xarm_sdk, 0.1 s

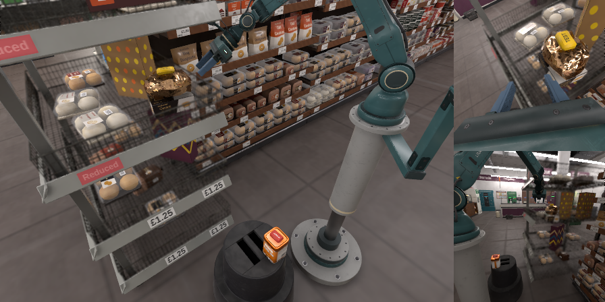R 619 -49 1051, 74 29 -61, 37 -93 0, 61. Camera 360 768 1363, 17 -75 -64, -98 -18 -6
arm.set_servo_cartesian([619.2, -49.5, 1051.3, -179.8, -52.7, 21.4])
arm.set_gripper_position(470)

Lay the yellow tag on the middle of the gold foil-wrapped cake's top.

finish()
